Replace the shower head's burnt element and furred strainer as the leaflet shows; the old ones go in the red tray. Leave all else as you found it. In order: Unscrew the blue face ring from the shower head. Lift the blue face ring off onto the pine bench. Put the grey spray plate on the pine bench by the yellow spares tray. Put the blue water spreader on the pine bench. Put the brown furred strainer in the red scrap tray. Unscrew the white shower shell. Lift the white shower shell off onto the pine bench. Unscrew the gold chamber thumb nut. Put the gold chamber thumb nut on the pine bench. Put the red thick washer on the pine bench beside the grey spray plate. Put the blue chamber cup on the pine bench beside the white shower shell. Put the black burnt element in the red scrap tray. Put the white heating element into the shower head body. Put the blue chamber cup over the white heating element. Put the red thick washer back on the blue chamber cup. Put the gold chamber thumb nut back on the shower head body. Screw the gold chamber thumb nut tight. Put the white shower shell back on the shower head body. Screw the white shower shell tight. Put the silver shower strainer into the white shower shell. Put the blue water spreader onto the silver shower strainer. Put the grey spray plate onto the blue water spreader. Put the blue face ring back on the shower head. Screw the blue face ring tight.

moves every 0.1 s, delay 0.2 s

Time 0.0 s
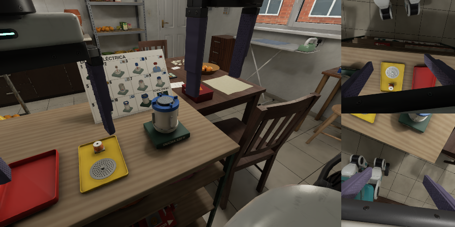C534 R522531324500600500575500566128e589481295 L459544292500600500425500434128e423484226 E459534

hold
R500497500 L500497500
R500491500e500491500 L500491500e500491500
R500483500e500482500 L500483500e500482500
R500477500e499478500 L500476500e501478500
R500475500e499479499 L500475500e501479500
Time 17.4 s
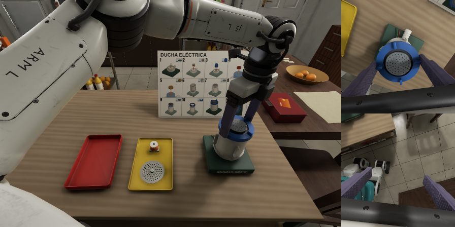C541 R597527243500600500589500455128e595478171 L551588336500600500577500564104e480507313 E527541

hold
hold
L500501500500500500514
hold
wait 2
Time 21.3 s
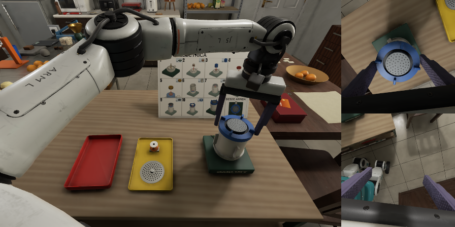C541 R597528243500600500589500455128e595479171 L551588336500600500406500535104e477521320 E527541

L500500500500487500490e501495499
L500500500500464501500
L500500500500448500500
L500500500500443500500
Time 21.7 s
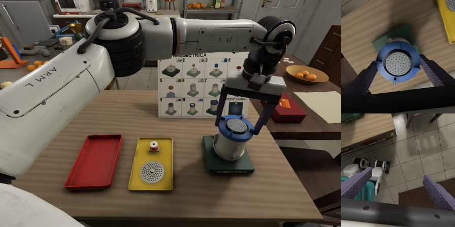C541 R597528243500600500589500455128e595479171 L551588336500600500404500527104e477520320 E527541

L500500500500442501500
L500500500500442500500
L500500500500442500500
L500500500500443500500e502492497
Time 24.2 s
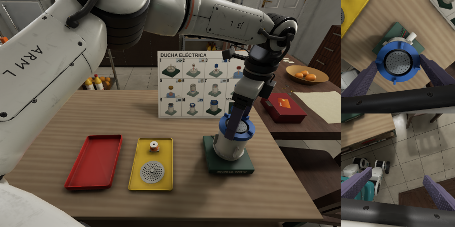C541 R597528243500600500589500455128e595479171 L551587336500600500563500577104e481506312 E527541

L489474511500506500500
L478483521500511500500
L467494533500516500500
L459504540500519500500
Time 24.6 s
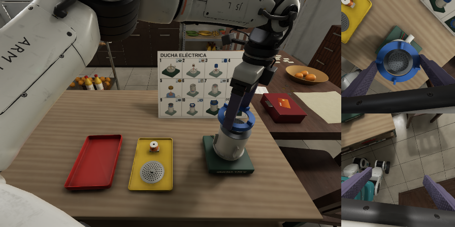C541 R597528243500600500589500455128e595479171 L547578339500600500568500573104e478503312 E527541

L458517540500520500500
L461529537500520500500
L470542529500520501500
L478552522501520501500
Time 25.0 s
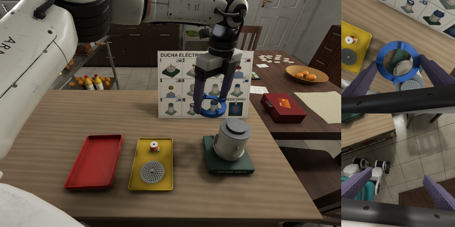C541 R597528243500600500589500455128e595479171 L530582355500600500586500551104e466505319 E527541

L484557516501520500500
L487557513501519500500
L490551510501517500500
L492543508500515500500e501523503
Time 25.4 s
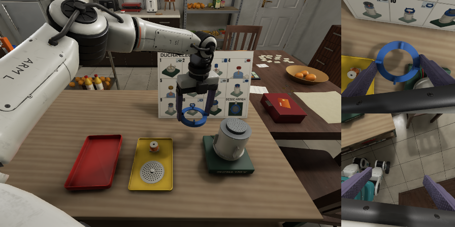C541 R597528243500600500589500455128e595479171 L521605364500600499597501523104e460517325 E527541

L495534505500511499500e502517502
L498525502500507499500
L499513501
L500504500501501500500
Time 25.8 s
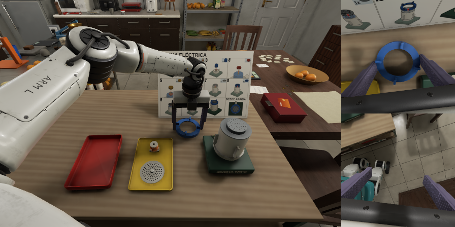C541 R597528243500600500589500455128e595479171 L518622367500600499600500503104e460528327 E527541

hold
L500501500500500500500
hold
hold
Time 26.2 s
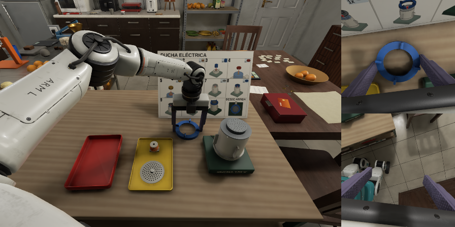C541 R597528243500600500589500455128e595479171 L518624368500600500600500500104e461530327 E527541

L500501500500500500514
hold
hold
hold
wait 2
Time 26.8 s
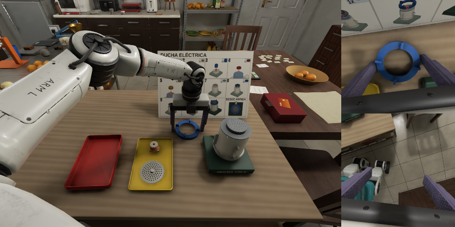C541 R597528243500600500589500455128e595479171 L518624367500600500600500500118e461530327 E527541

L500497500
L500487500
L500476500
L500468500
L501464500500501500500
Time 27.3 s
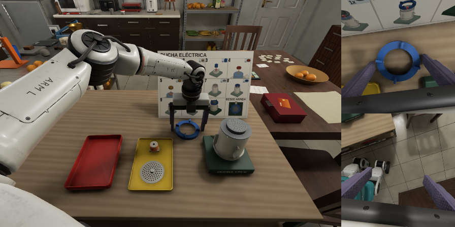C541 R597528243500600500589500455128e595479171 L518622367500600500600500500118e460528327 E527541

L503457497499510500500
L506451494499519500500
L511448490500527500500
L516450485500532500500
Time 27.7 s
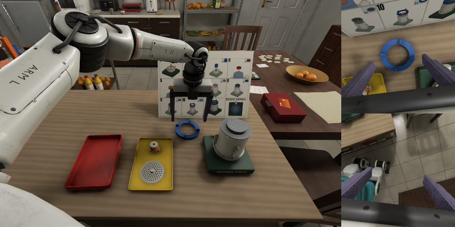C541 R597528243500600500589500455128e595479171 L518606367500600500600500494118e458520326 E527541

L523457478500534500500
L529466472500535501500
L534477466500535501500
L538486463499534500500
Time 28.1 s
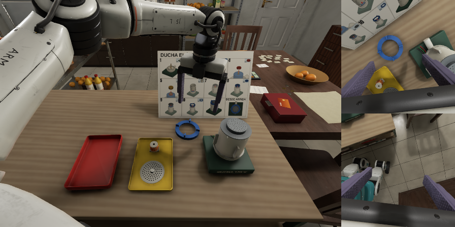C541 R597528243500600500589500455128e595479171 L525585360501600500587500451118e460511323 E527541

L538493463499533500500e528497489
L537499465500532500500e528499488
L530506471500527500500
L520512480499521500500
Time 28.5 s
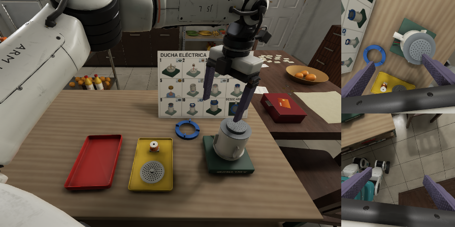C541 R597528243500600500589500455128e595479171 L541578345500600500550500413118e471509319 E527541

L510509490499512499500
hold
hold
L500500500
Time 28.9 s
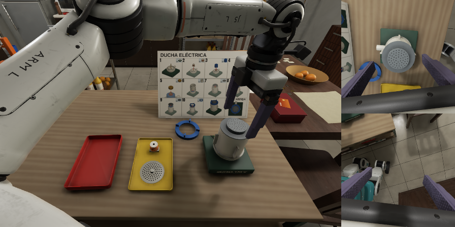C541 R597528243500600500589500455128e595479171 L550581336499600500520500402118e478511316 E527541

L500502500500499500460
L500512500500500500460
L500520500500500500460
L500515500
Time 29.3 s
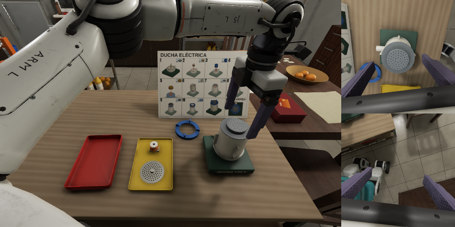C541 R597528243500600500589500455128e595479171 L551581335500600500520500402118e478511316 E527541

L499505501500500500468
hold
L500500500
hold
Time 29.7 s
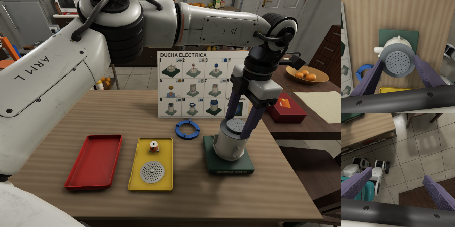C541 R597528243500600500589500455128e595479171 L550587335500600500520500402078e478513317 E527541

hold
hold
hold
L500500500500500500460
L500500500500500500460
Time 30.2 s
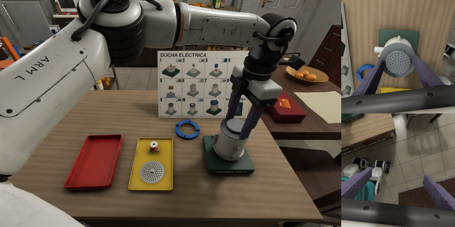C541 R597528243500600500589500455128e595479171 L550587336500600500520500402073e478513317 E527541

L500500500500500500490
L500500500500500500490
L500494500500500500490
L500483500
L495477495500502500500
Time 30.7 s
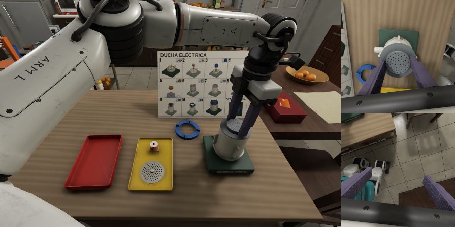C541 R597528243500600500589500455128e595479171 L550587336500600500520500402059e478513317 E527541

L485480486500506500500
L473490476500509500500
L464500468500512500500
L460512464499514501500e460490508
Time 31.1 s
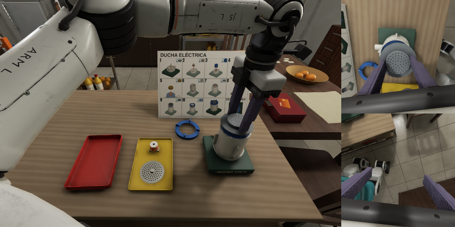C541 R597528243500600500589500455128e595479171 L547579333500600500516500401059e474508317 E527541

L461524464499514501500
L466537469499514501500
L473547475499514501500
L479552481499514501500
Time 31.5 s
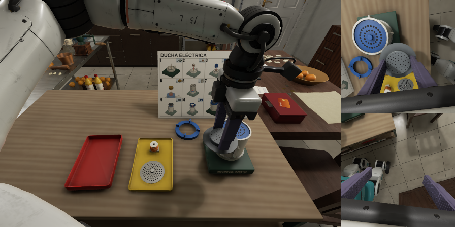C541 R597528243500600500589500455128e595479171 L531584318500600501496501400059e457504321 E527541

L482552484499514500500
L485548486499513500500e500519506
L489543489500511500500
L493535493500508500500
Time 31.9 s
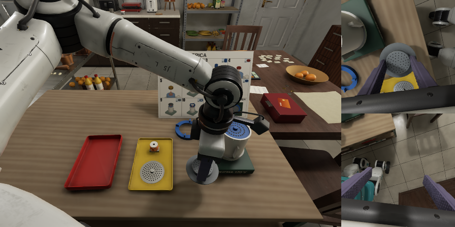C541 R597528243500600500589500455128e595479171 L521605309500600500475500403059e452513325 E527541

L496528496500505500500
L499518499
L500507500
L500501500
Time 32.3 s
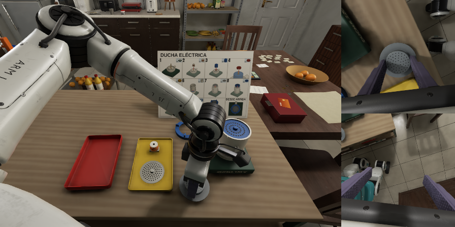C541 R597528243500600500589500455128e595479171 L518621306499600500463500407059e454520327 E527541

hold
hold
L500501500500500499514
hold
L500501500500500500500
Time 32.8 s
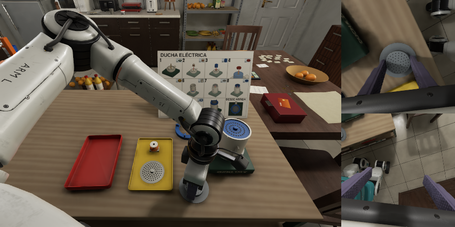C541 R597528243500600500589500455128e595479171 L518623306499600500462500407059e455521327 E527541

hold
hold
hold
L500496500
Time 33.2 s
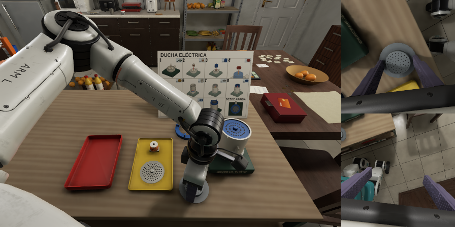C541 R597528243500600500589500455128e595479171 L518623306500600500462500407073e455521327 E527541

L500490501
L502480502500498500500
L504470504500494500500
L508460508500490500500
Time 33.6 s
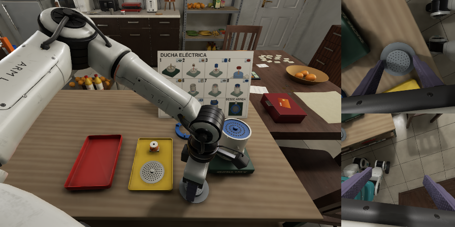C541 R597528243500600500589500455128e595479171 L518620306500600500463500407073e454520327 E527541

L513451512500488500500
L518446516500487500500e503475491
L521447518500486500500e508476490
L526453523500486501500e515483491
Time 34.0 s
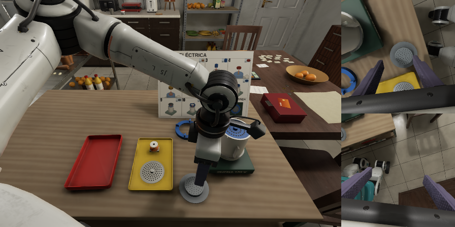C541 R597528243500600500589500455128e595479171 L522601310500600500477500403073e452513325 E527541

L532462529500486501500e525491491
L538474535500486500500e534498491
L542486538500486500500
L538498535501487500500
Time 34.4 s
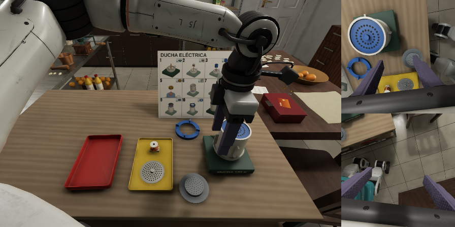C541 R597528243500600500589500455128e595478171 L535582321500600500499500400073e459505321 E527541

L529510527501490499500
L518512518501493499500
L508507509
hold
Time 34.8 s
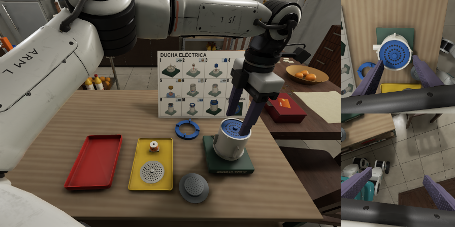C541 R597528243500600500589500455128e595479171 L549582334500600498516498401073e475510317 E527541

hold
L499501501501500500500
L500501501501500500460
L500500500500500500460
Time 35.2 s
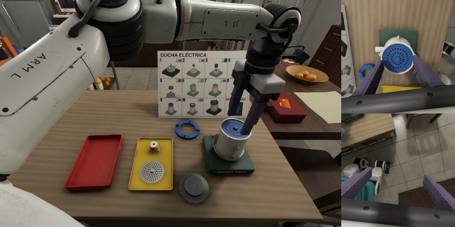C541 R597528243500600500589500455128e595479171 L550583336500600499518499402073e478512316 E527541

L500500500500500500460
L500500500500500500463
hold
hold
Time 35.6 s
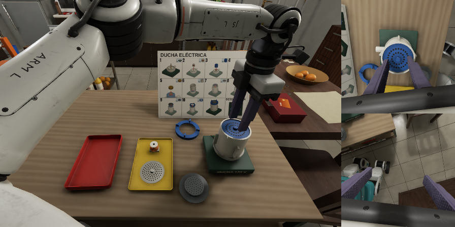C541 R597528243500600500589500455128e595479171 L550583336500600500518500402035e478512316 E527541

L500506500
L500516500
L500518500
L500509500
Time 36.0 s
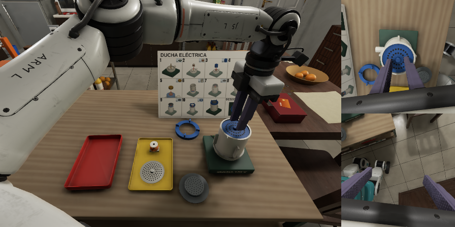C541 R597528243500600500589500455128e595479171 L550585336500600500518500402030e478512317 E527541

L500502500
hold
hold
L500500500500500500470
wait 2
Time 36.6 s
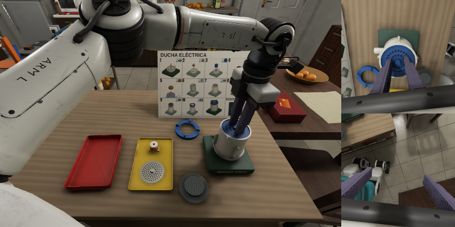C541 R597528243500600500589500455128e595479171 L550589336500600500518500402030e478514317 E527541

hold
hold
hold
L500492500
L500477500
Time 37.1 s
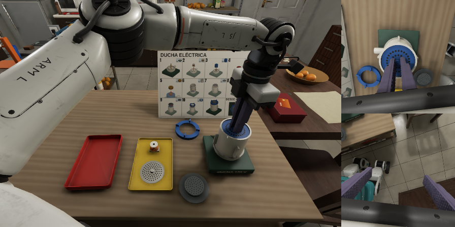C541 R597528243500600500589500455128e595479171 L550589336500600500518500402013e478514317 E527541

L494471502500499500500
L481478507500496500500
L467489513500492500500
L454500518500490500500
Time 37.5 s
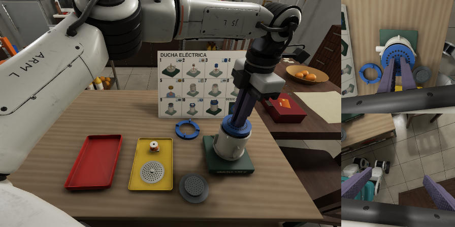C541 R597528243500600500589500455128e595479171 L549581336500600500518500402012e477511317 E527541

L447508519499490500500e451494512
L445512520499490501500e453499510
L446515520500489501500e454504508
L447518520500489501500e455506505
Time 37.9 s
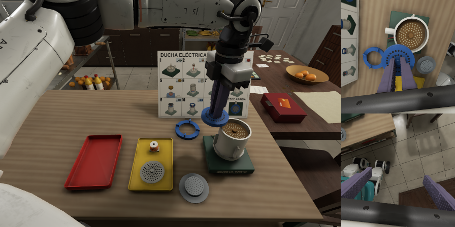C541 R597528243500600500589500455128e595479171 L531580343501600500531500405012e459507322 E527541

L447519519500489500500e456507502
L447519519500489500500e458508500
L448519519500489501500
L448520520500489501500
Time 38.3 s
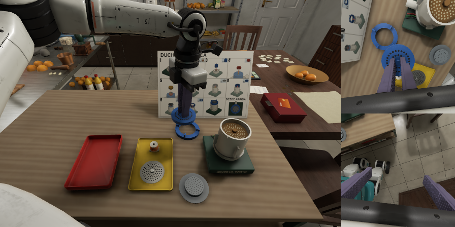C541 R597528243500600500589500455128e595479171 L507587352500600500547500412012e438509324 E527541

L447520520500489500500
L447520520500489500500
L448520519500489501500
L448520519500490501500
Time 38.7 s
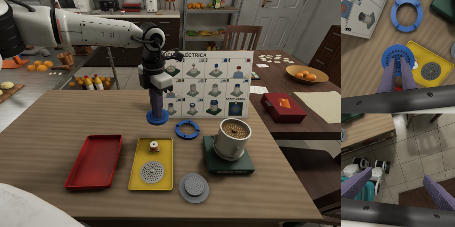C541 R597528243500600500589500455128e595479171 L484596360500600500561500421012e421515322 E527541

L448519520500490500500
L447519520500489500500
L448520519500489501500
L450520518501490501500
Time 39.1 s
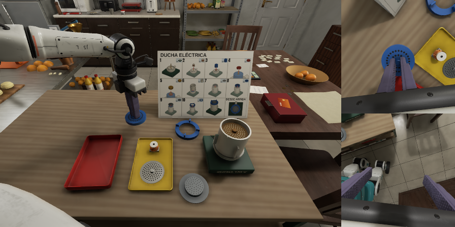C541 R597528243500600500589500455128e595479171 L461605369500600500573499432012e408521319 E527541

L455519517501490500500
L462520514500491500500e493515498
L473520511500494501500e496514498
L484520506501496501500
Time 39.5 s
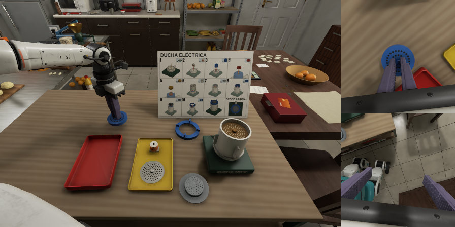C541 R597528243500600500589500455128e595479171 L439614377500600500583499444012e401527316 E527541

L493515503501497500500
hold
L500501500
hold
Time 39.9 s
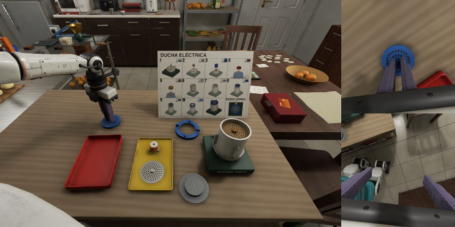C541 R597528243500600500589500455128e595479171 L431622380500600500587500451012e400532316 E527541

hold
L500500500500500500517
hold
hold
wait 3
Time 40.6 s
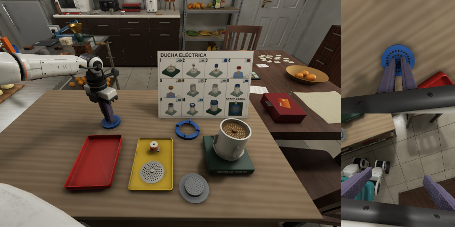C541 R597528243500600500589500455128e595479171 L431622380500600500587500451023e400532316 E527541

L500498500
L500493500
L506485498500502500500
L517479494500505500500
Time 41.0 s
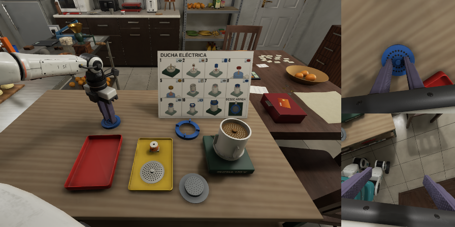C541 R597528243500600500589500455128e595479171 L431621380500600500587500451029e400532316 E527541

L531476489500508500500
L544478484500510500500
L551480481500511500500
L554482480499511500500
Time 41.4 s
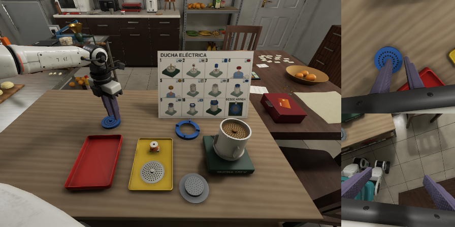C541 R597528243500600500589500455128e595479171 L441612377500600500582500443029e400529315 E527541

L555482480499511500500e523486511
L554483479499511500500e526485511
L554482479500511500500
L555482480500511500500
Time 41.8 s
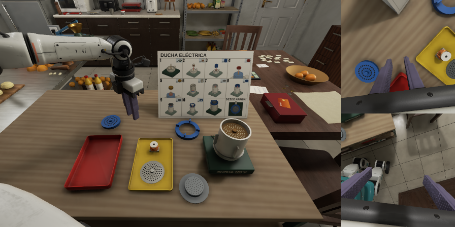C541 R597528243500600500589500455128e595479171 L465604368500600500572500430029e407525319 E527541

L555482480500511500500
L554483479499512499500
L554483480499512499500e538488506
L554483480500511499500
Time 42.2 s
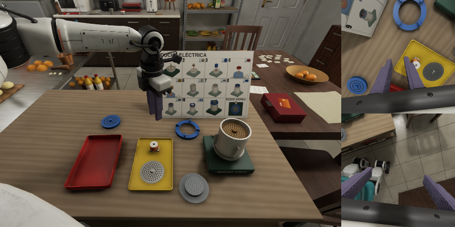C541 R597528243500600500589500455128e595478171 L489596359499600500559501419029e421519324 E527541

L555482480500511500500
L554483480500511500500
L555484480500511499500
L555485480500511499500
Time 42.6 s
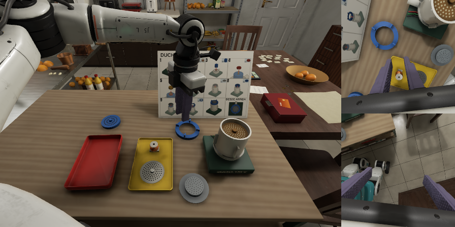C541 R597528243500600500589500455128e595479171 L513588350499600500544500410029e439514326 E527541

L555487480500511500500
L555489479500511500500
L548497482500510499500
L536508487500509499500
